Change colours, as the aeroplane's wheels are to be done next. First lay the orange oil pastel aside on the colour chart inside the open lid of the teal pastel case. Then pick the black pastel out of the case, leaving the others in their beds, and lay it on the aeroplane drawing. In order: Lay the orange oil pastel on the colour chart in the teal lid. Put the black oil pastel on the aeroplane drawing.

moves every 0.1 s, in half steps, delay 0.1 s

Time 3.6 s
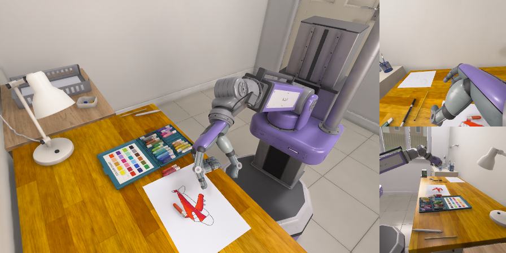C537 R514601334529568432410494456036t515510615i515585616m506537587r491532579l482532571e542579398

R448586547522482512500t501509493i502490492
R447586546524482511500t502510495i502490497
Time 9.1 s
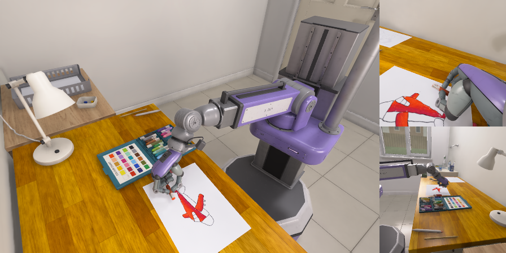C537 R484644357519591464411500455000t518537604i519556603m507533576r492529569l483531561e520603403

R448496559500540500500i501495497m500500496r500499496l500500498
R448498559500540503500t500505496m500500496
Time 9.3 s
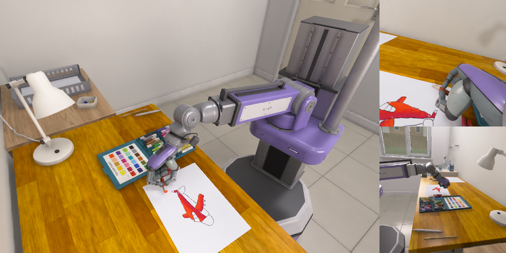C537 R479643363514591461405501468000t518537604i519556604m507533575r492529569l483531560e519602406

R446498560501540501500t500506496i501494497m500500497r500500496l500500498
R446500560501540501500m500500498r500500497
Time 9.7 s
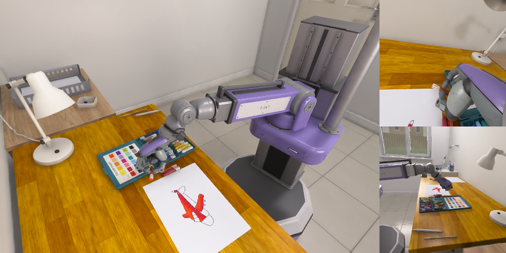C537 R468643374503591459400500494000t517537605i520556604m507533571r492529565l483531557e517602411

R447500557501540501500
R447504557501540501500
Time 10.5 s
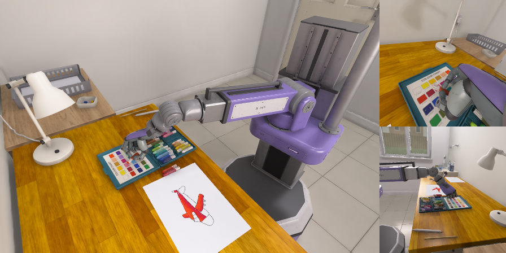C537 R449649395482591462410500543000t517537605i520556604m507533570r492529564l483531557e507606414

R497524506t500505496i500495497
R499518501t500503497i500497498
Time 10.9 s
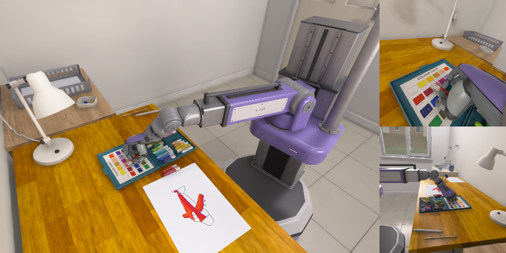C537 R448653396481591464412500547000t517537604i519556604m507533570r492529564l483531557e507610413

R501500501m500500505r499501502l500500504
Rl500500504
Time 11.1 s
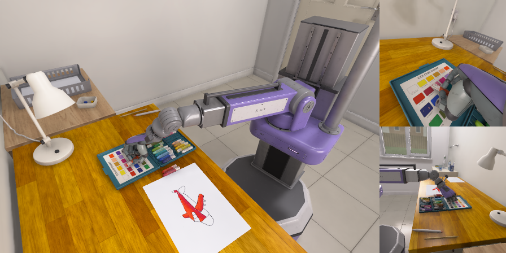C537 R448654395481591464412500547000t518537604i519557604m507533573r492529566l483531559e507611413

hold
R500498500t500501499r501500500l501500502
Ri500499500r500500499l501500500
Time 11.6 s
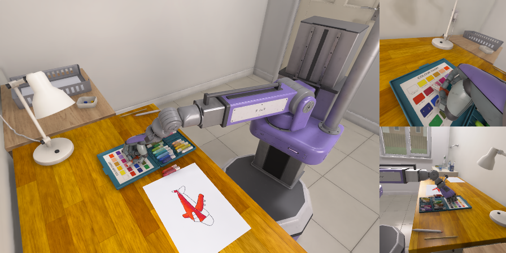C537 R448654395481591464412500547000t518537604i519557604m507533575r492530568l483531561e507611413

R501482501t500499500i500501500
R501476501501502499500t500498500i500501500
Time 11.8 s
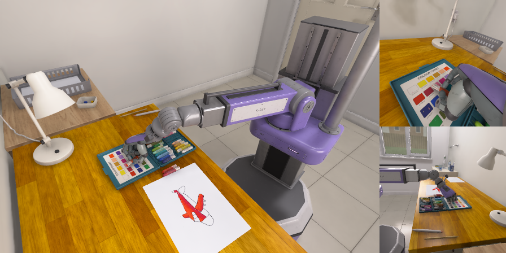C537 R448653395481591464412500547000t518536604i519558604m507533575r492530568l482531560e507610413

R501470504504504496500t500496500i499503500
R503462519512510492500t500493501i499507501m500501503r500500503l500500502
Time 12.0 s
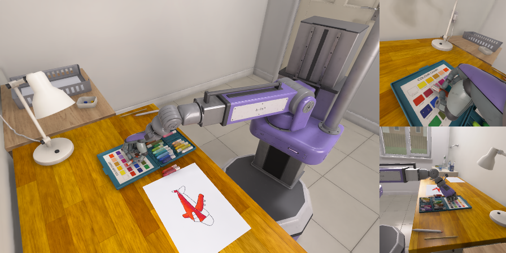C537 R448651396481592465412500548000t518536604i519558604m507533575r492530568l482531560e507608413

R507458537516514488500t500491500i499510501l500501504
R512466557522518485500t499490500i499511501m500500507l500501508
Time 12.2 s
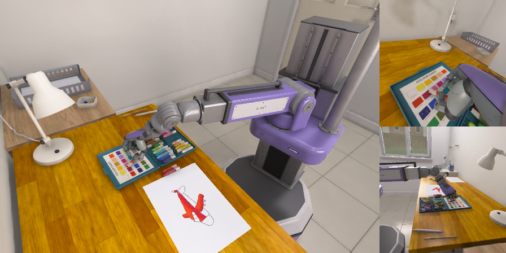C537 R448648397482593468413501550000t518532604i518561604m507533575r492530568l482531560e506605412

R514478574525518483500t499490501i499511500m500501507r500501503l500501505
R515490584526520481500t498490503i498511500m499503508r500501503
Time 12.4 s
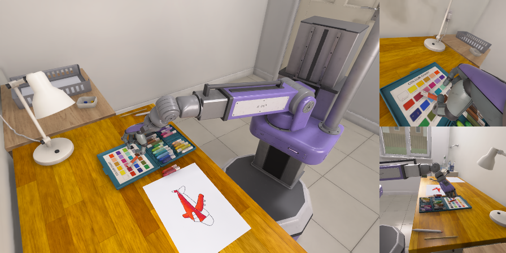C537 R449644402485596475417501555010t518526604i518568605m507533578r492530571l482531564e505600412

R516498588526522481500t498489506i498511505r499501503l500501502
R517502587526522481500t498488510i498511510r499501503l500501502
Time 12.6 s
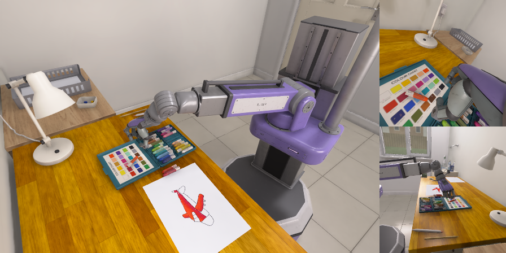C537 R451643411490598485420501561020t517520606i517575605m507534583r492530573l482532566e503598414

R517502587528520480500t499490512i499511513r499501503l500501502
R517502587528520480500t501493510i500504511m500500501
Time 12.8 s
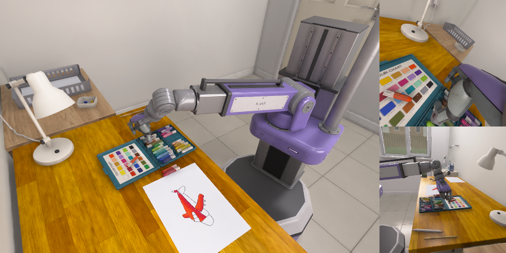C537 R453643420495600494425500567032t515512611i515582610m506536586r491531575l481532567e502597416

R516502586528520480500t500497505r500500502l501500501
R515506581526520481500t500498502i500502502l501500501
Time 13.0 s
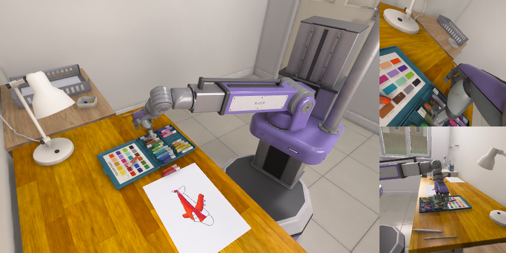C537 R455643429502600503430499571041t515506619i515588619m506536586r491531576l481533568e499597418

R513510570523518484500
R509516554520514487500l500500501
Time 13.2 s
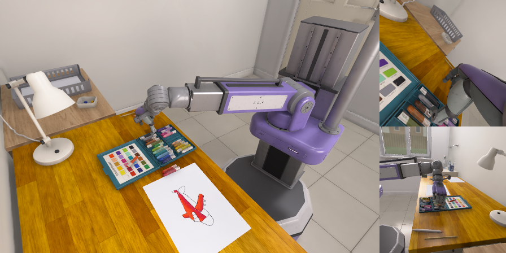C537 R456644437508599511435497576041t515506620i515588621m506536587r491531578l482533569e497598421

R507520537515510489500l500500501
R503522519509506495500
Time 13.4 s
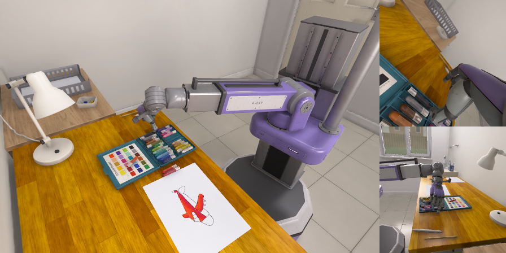C537 R458645443514598517439495579043t515505621i515590621m506536587r491531578l482533569e495600422

R502520509l500500501
R496512501
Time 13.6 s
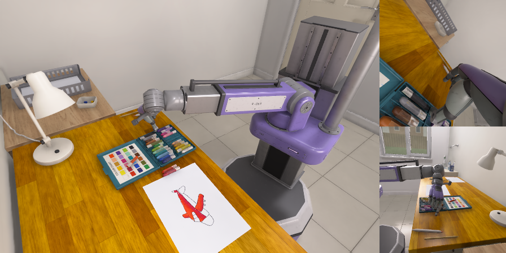C537 R458647446517597520440493580044t515505621i515590621m506536587r491531578l482532569e493603423

R490502498
R489496497t500501500l501500501
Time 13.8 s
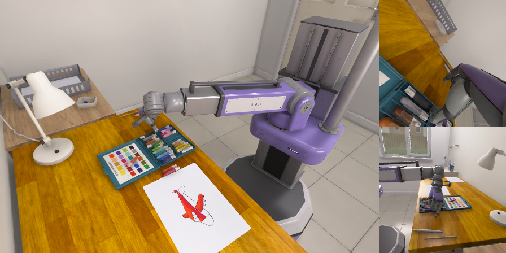C537 R458649446517596521441493580044t515504621i515590621m506536587r491531578l481532570e493604422

R494492497
R499488499
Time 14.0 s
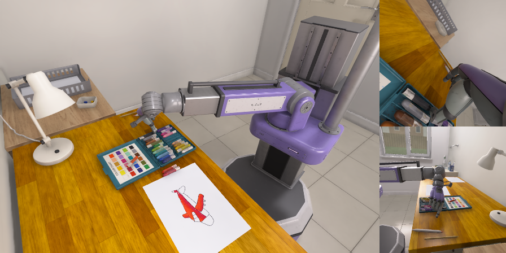C537 R457649445517596521441493580044t515505621i515590621m506536587r491531578l482532570e492604422

R499488499
hold
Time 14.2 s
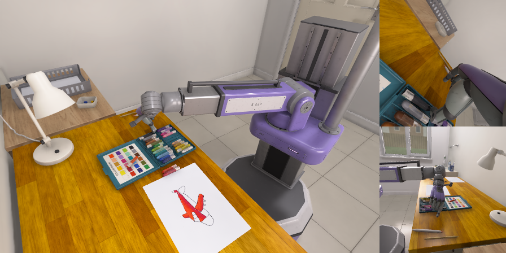C537 R456648445517596521441493580043t515505621i515590621m506536587r491531578l482532570e491603422

R500496500
hold
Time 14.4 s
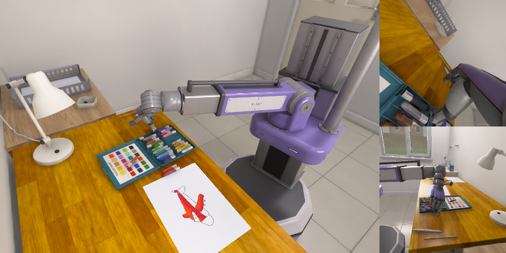C537 R456647445517596521441493580043t515505621i515590621m506536587r491531578l482532570e491602422

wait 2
R499504501
R497510503
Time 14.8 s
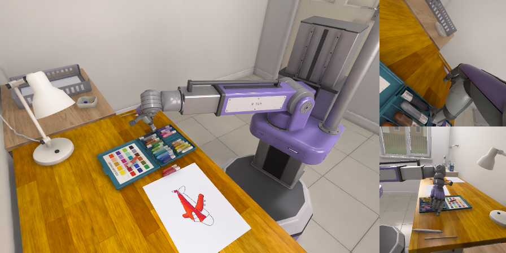C537 R456647445517596521441493580043t515505621i515590621m506536587r491531578l482532570e491602422

R497510503
R500508503t499500500
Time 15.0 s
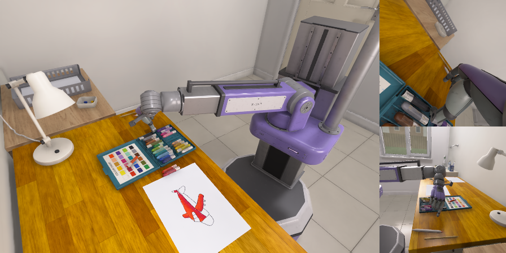C537 R456648445517596521441493580043t515505621i515590621m506536587r491531578l482532570e491603422

hold
R500502500
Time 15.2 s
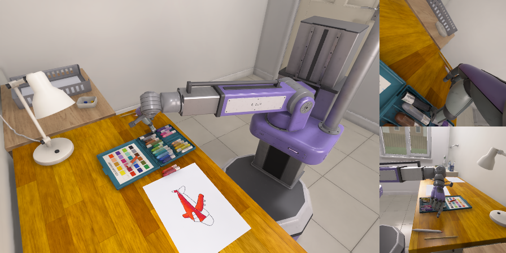C537 R456649445517596521441493580043t514505621i515590621m506536587r491531578l482532570e491604422

R497500497t501499500
R497500497
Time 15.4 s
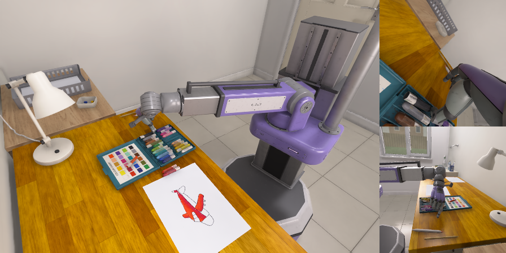C537 R456649445517596521441493580043t513505621i515590621m506536587r491531578l482532570e491604422

R494500497
R493498495
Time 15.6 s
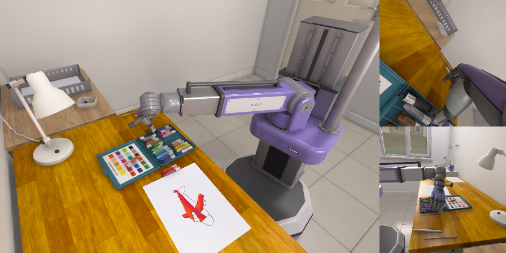C537 R455649445517596521441493580043t513505620i515590621m506536587r491531578l482532570e490604422

R492498494
R493498495t502500500
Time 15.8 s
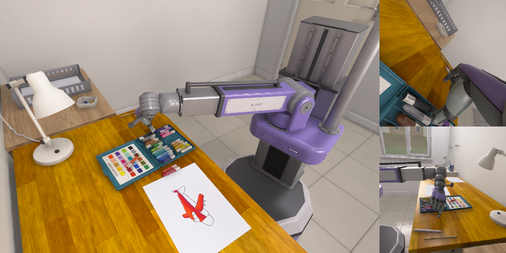C537 R455649445517596520441493580044t513505620i515590621m506536587r491531578l482532570e490604421

R493498495
R492496494
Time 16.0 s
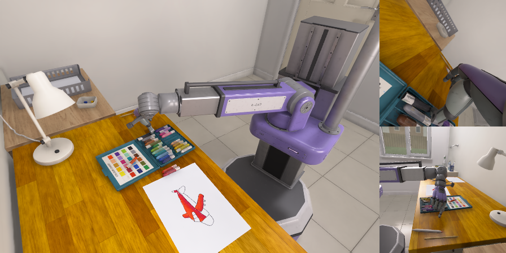C537 R454649444517596521441493580044t514505620i515590621m506536587r491531578l482532570e489604421

R496492496
R500486497497500503500t502500500
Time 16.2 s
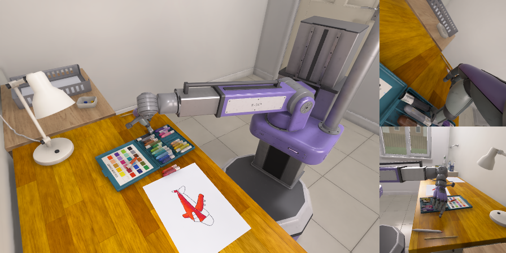C537 R453649443517596521441493580044t514505620i515590621m506536587r491531578l482532570e488604420

R501480499493500510500t500500501
R500478494487500515500
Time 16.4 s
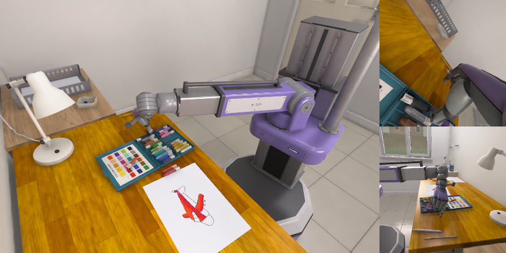C537 R453647443516597520441493580044t515505620i515590621m506536587r491531578l482532570e488603420

R499482484481500520500t499500500
R498488474478498523500
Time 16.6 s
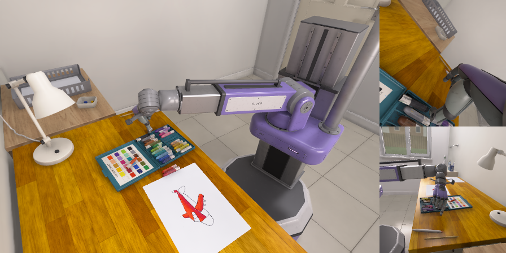C537 R452645442511598516441494580044t515505621i515590621m506536587r491531578l482532570e490600421

R496494469476498527500
R494498467475498529500
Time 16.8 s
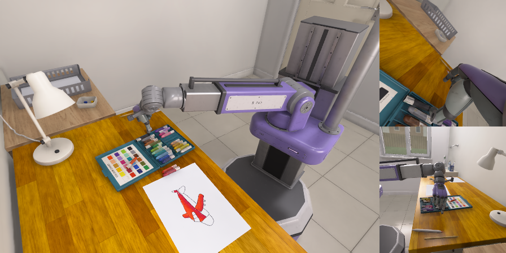C537 R452644440504600509441495581044t515505621i515590621m506536587r491531578l482532570e493599422

R494502464473500527500
R494504464473500527500
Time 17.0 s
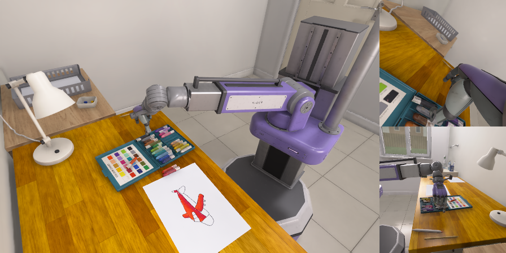C537 R451644436494600500441496581044t515505621i515590621m506536587r491531578l482532570e497599423

R494504467476498527500
R494504470478498526500
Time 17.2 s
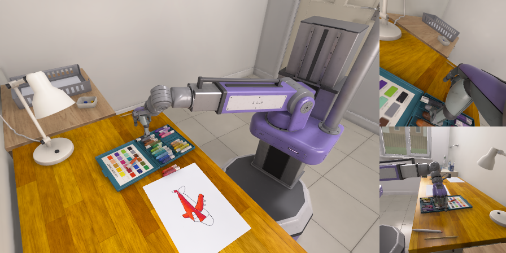C537 R450645432485598491441498581044t515505621i515590621m506536587r491531578l482532570e500600423

R497502476481498520500
R497502481487500515500
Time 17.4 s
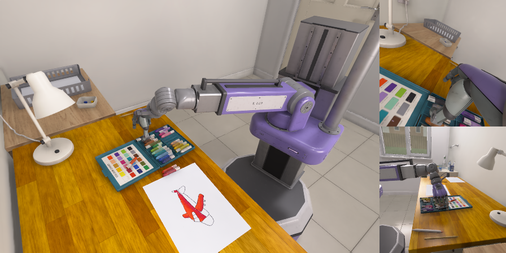C537 R449645429476596484441499581044t515505621i515590621m506536587r491531578l482532570e504602424

R499500490494500508500
R500500497497500503500
